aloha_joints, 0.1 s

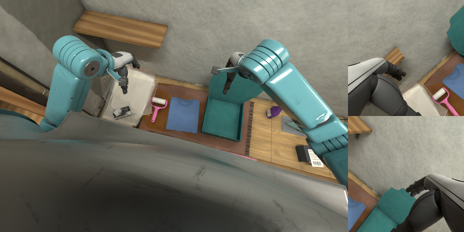R joints 48 26 -57 119 18 -99 62, 463 -95 632, 0 0 -100, 100 0 0, 96, tips 15 -12 123, 21 106 124, 4 106 125. L joints 3 27 -5 144 18 -99 25, 369 253 629, -1 0 -100, -100 0 1, 96, tips 15 12 123, 21 -106 124, 4 -106 125. Torso joints 337. Base. Head 15 70. Camera 111 15 1059, 34 9 -94, 27 -96 0
[0.045, 0.478, -0.080, 2.509, 0.315, -1.731, 0.434, 1.00, 0.015, 0.012, 0.123, 0.021, -0.106, 0.124, 0.004, -0.106, 0.125, 0.833, 0.457, -0.990, 2.078, 0.322, -1.725, 1.077, 1.00, 0.015, -0.012, 0.123, 0.021, 0.106, 0.124, 0.004, 0.106, 0.125, 0.337, 0.000, 0.000, 0.000, 0.269, 1.215]

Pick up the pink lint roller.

[0.042, 0.478, -0.088, 2.504, 0.305, -1.724, 0.434, 1.00, 0.015, 0.012, 0.123, 0.021, -0.106, 0.124, 0.004, -0.106, 0.125, 0.815, 0.447, -0.966, 2.100, 0.295, -1.743, 1.059, 1.00, 0.015, -0.012, 0.123, 0.021, 0.106, 0.124, 0.004, 0.106, 0.125, 0.312, 0.000, 0.000, 0.000, 0.269, 1.215]
